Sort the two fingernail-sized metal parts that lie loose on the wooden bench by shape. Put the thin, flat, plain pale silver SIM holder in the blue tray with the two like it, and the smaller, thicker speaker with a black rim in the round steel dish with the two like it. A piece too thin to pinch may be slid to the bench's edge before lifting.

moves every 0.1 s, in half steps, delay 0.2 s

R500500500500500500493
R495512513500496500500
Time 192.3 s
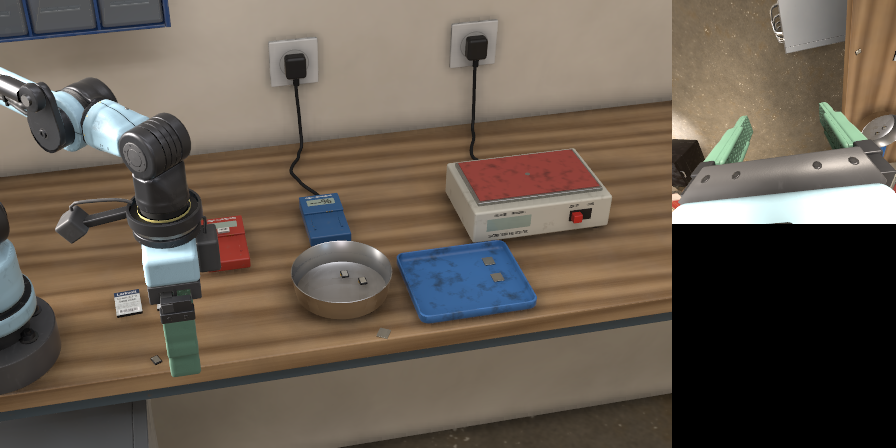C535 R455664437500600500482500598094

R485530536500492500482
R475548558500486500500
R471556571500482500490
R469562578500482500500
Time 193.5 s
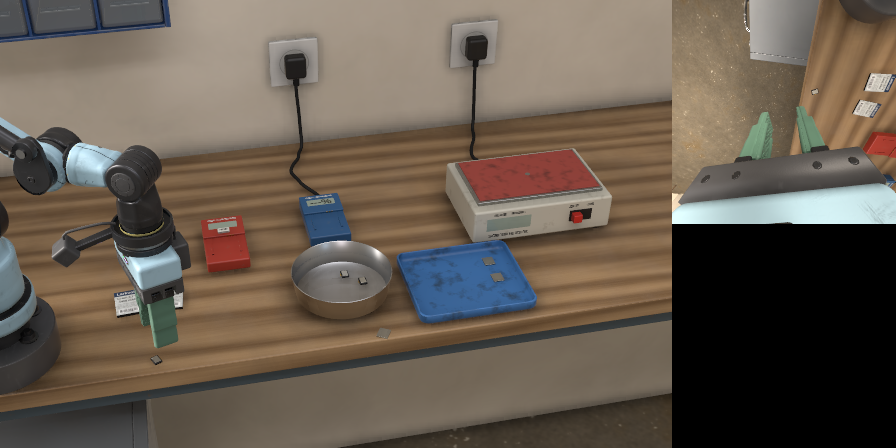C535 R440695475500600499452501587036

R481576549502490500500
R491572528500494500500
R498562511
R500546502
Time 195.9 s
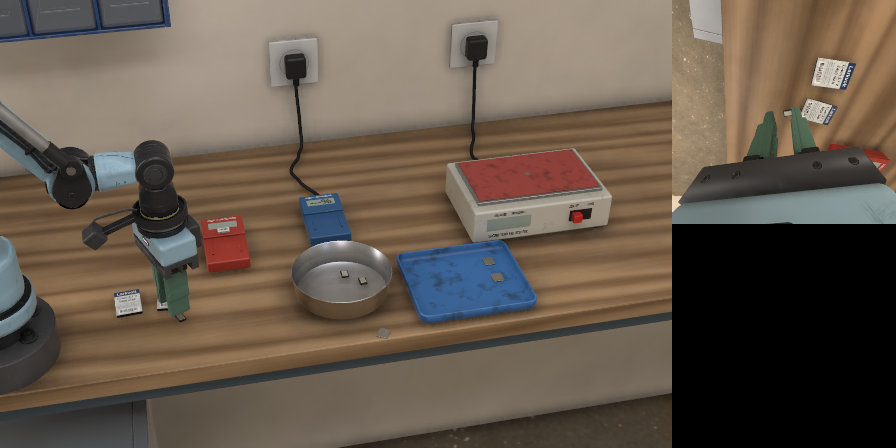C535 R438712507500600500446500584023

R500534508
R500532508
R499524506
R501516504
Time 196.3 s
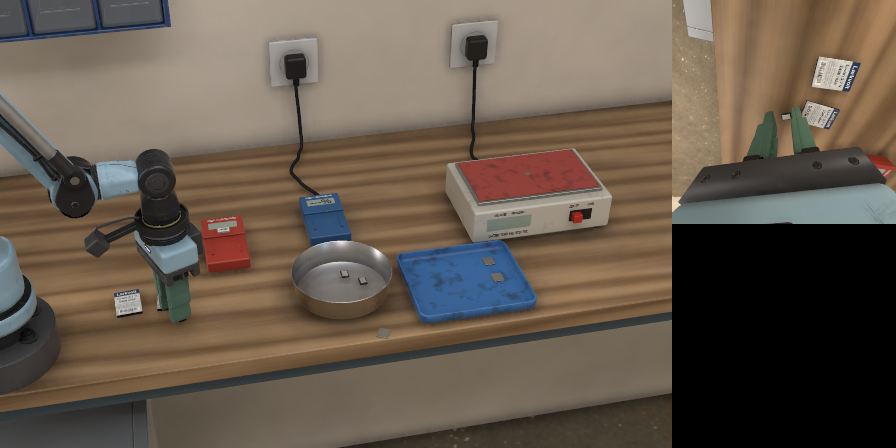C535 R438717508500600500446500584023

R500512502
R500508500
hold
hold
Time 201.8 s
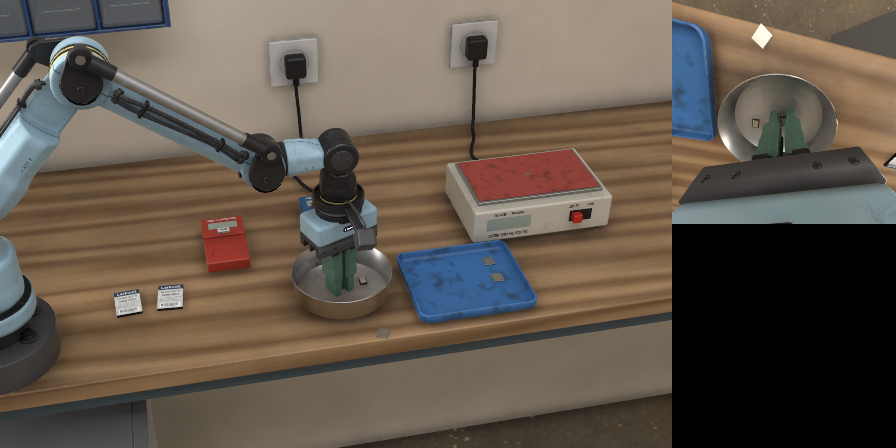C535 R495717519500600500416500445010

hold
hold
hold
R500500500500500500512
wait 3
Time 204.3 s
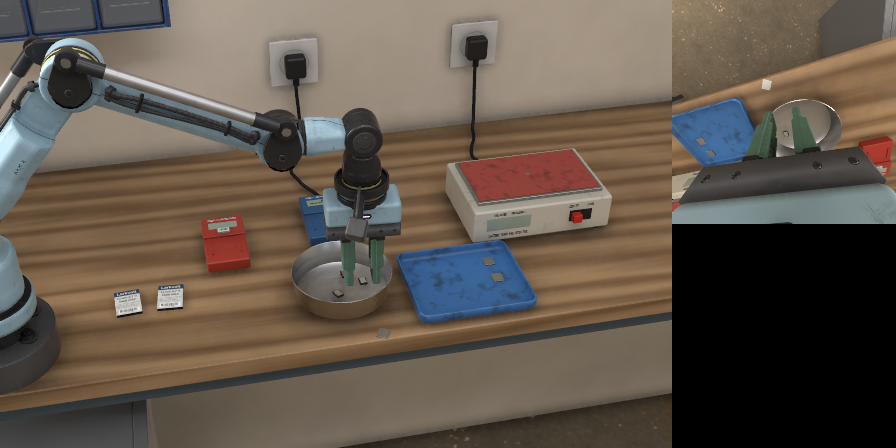C535 R504702506500600500400500498025

R519500472500536500500
R517504474500532500500
R513516481500524500500
R508528488500514500500
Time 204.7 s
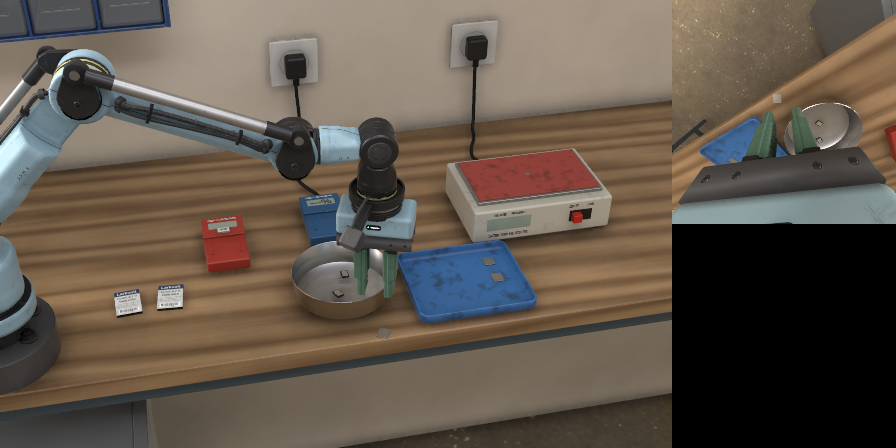C535 R508702500500600500402500522025

R505528493
R502520498
R500510500
hold
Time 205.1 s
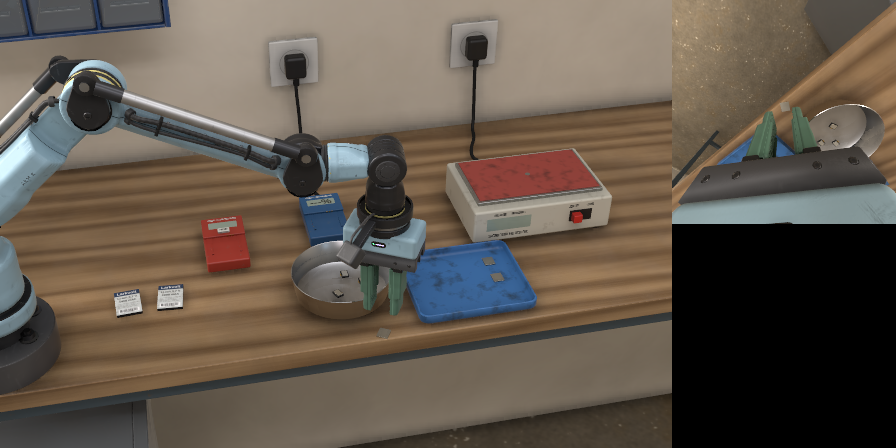C535 R510707497500600500406500534025

hold
R498522502
R499544504
R501548504
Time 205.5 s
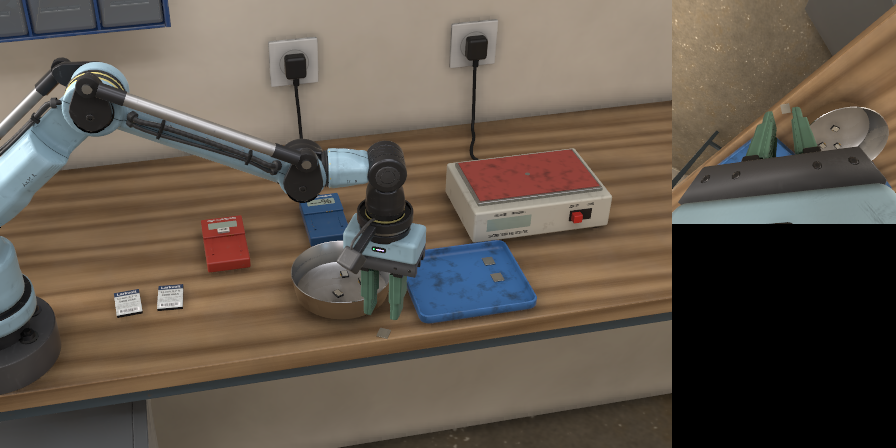C535 R510708497500600500406500534025

R501538504
R500528502500498500500
R500518500
R500512500
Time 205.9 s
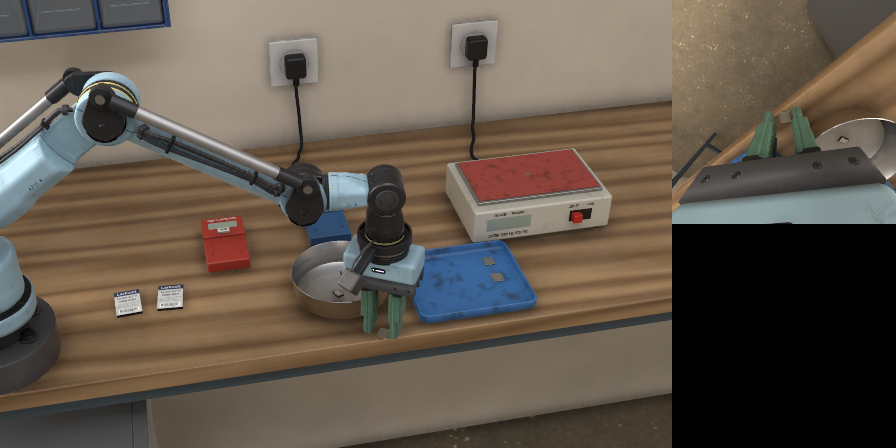C535 R509718498500600500406500533025

R500508500
hold
hold
R500500500500500500475
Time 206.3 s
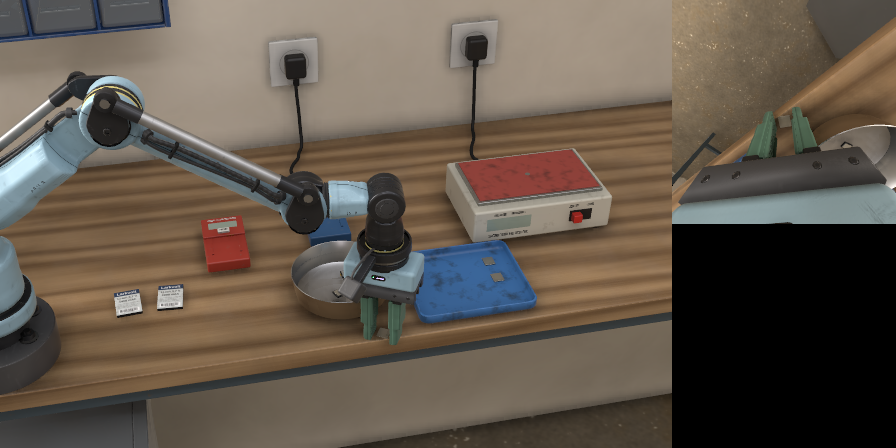C535 R510720498500600500405500533025

hold
hold
hold
hold
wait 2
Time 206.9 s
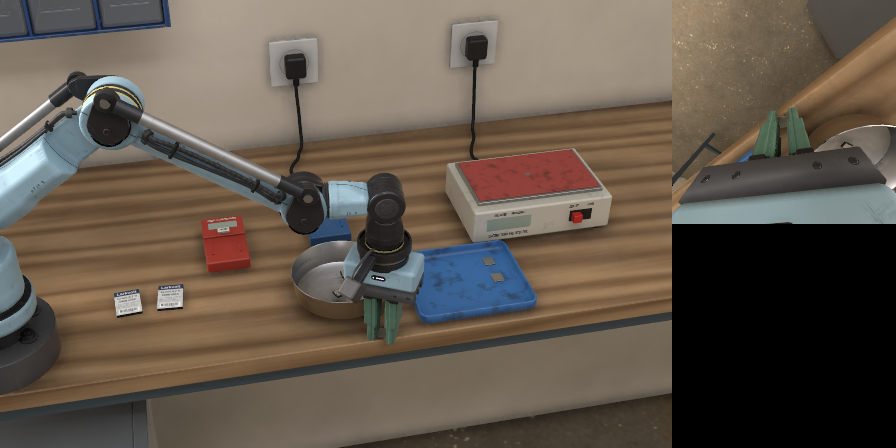C535 R510720498500600500405500533015

hold
R500470500
R500436502
R511420514500500498500
R526422529499500496500
R547448554501500494500
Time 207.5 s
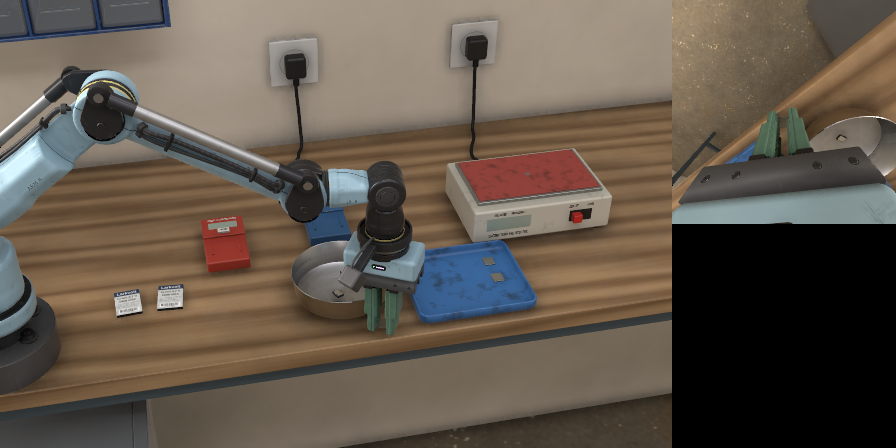C535 R510711499500600500406500533015

R564480573502500491500
R573500581502500491500
R573510577502500491500
R557536560502500491500
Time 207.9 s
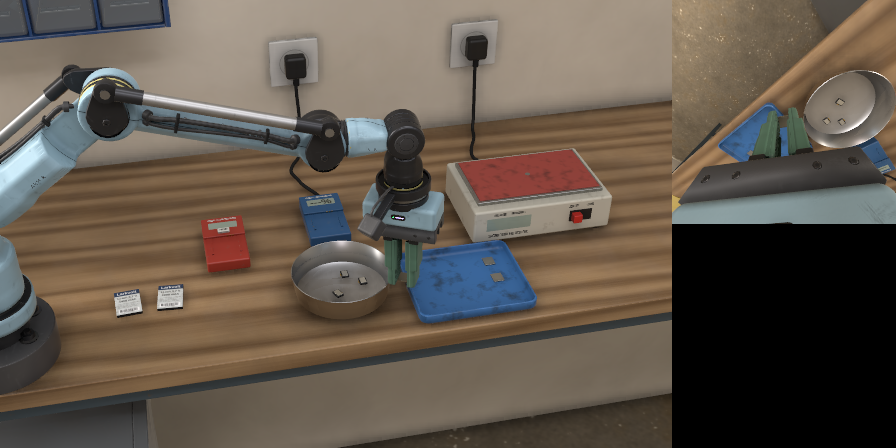C535 R519702509504600500406503533015

R541560543
R524566520
R512558508
R504540501
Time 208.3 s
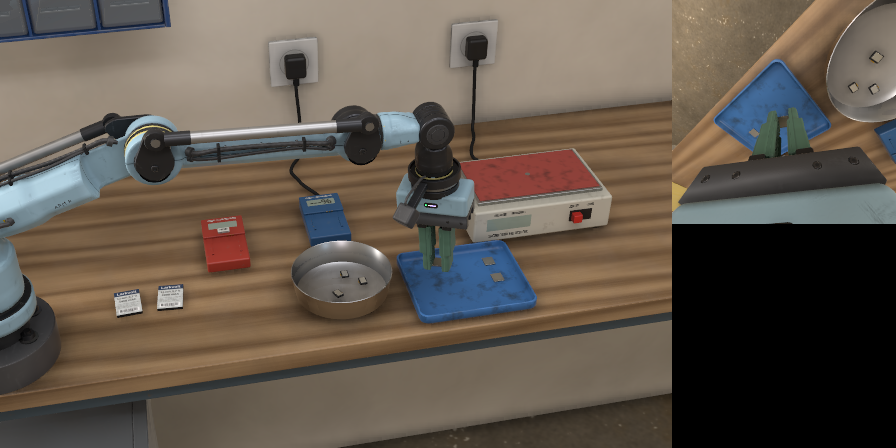C535 R531709521508600501406507533015

R502524500
hold
R500504500
hold
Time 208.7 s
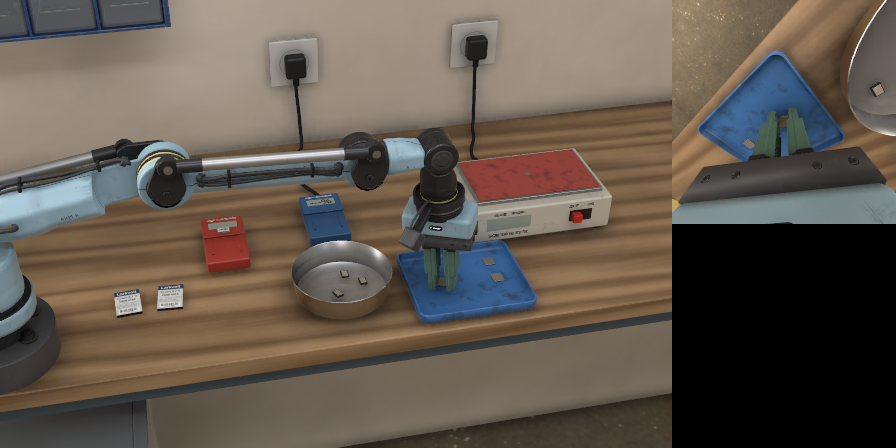C535 R533718522509600502406507533015

R500500500
R500498500500500500512
hold
R500500500
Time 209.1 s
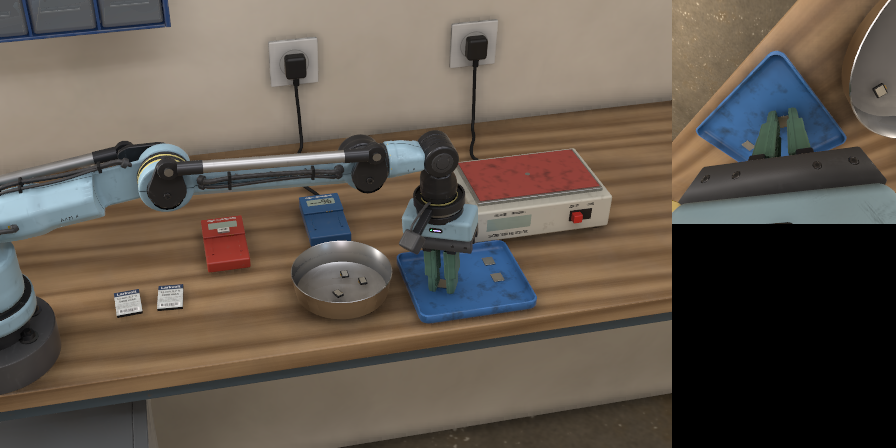C535 R532718522508600502406507533015

hold
hold
hold
R500496500
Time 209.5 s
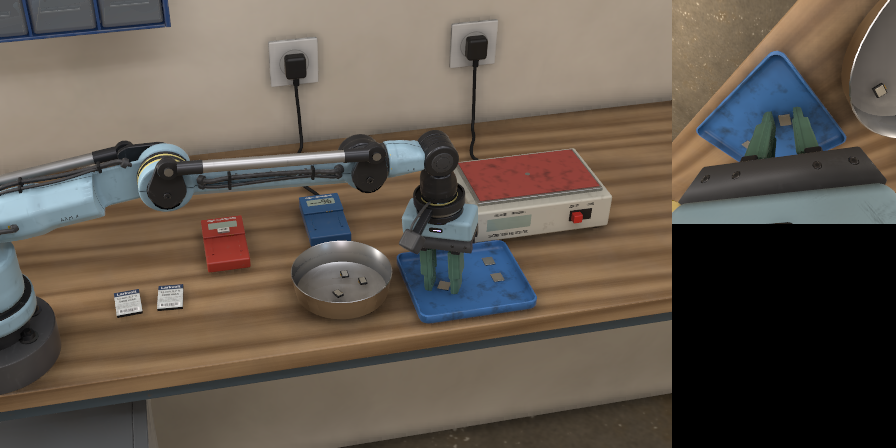C535 R532718522508600502406507533027

R498470498
R494440499500500500512
R485420497
R477410496500500500540
R466410493500500500540
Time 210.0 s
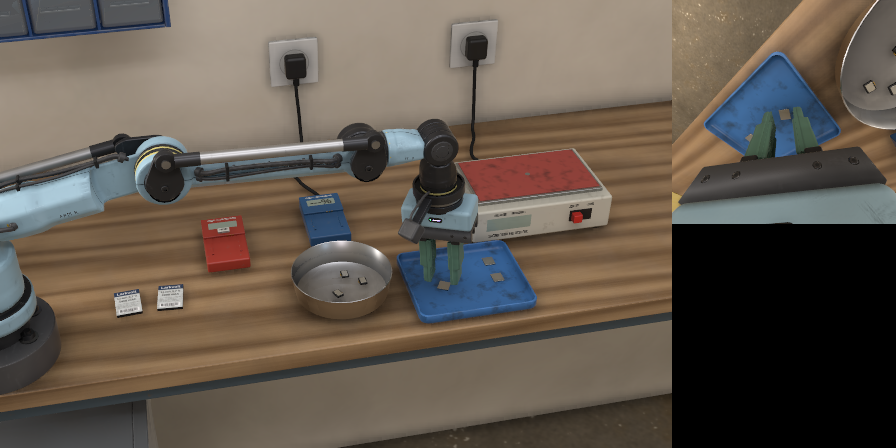C535 R532712522508600502406507533027

R455416491500500500540
R455430491500500500540
R462444491500500500540
R477468496500500500528
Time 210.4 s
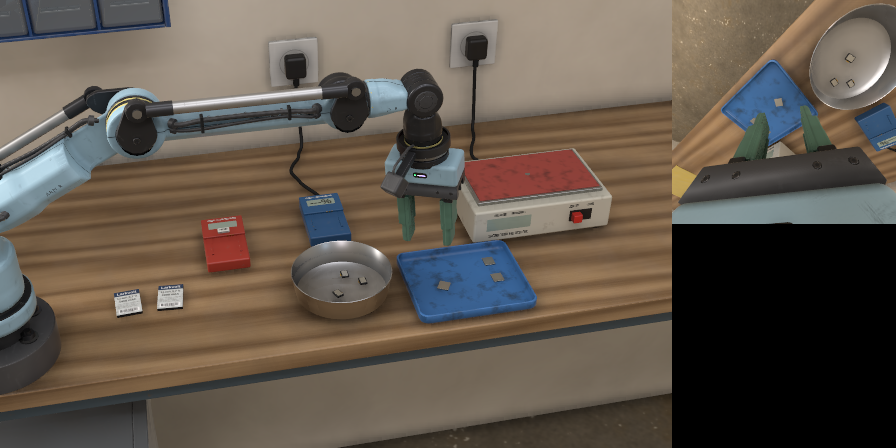C535 R525693521509600502406508533053

R492488500
R500498500
hold
hold
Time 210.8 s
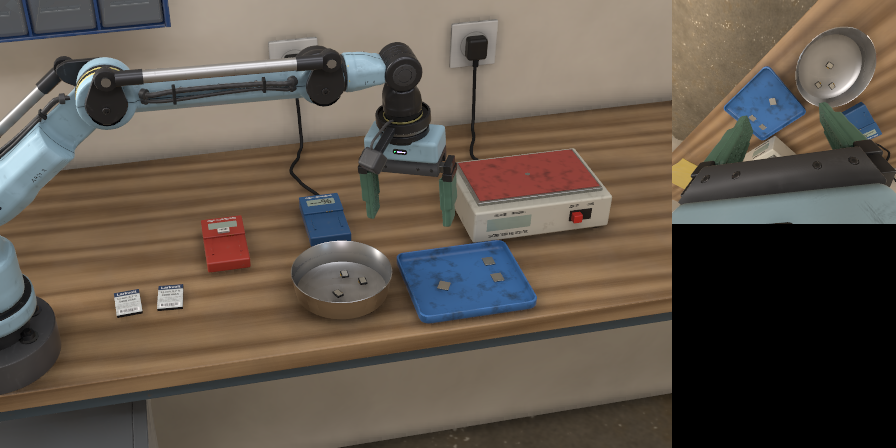C535 R520686520509600502406508533094

hold
hold
hold
hold
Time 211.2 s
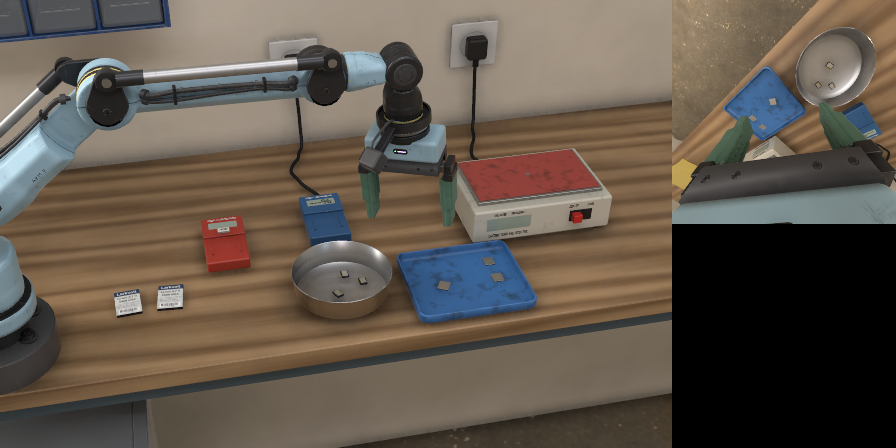C535 R520686520509600502406508533094

hold
hold
hold
hold
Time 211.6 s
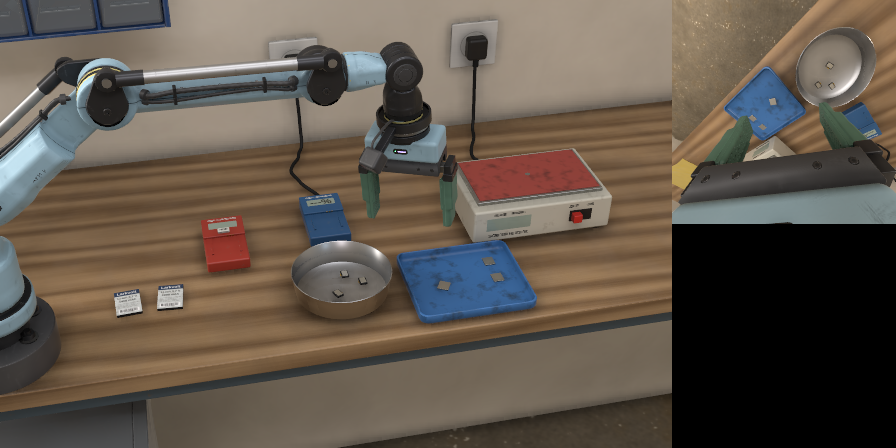C535 R520686520509600502406508533094

done
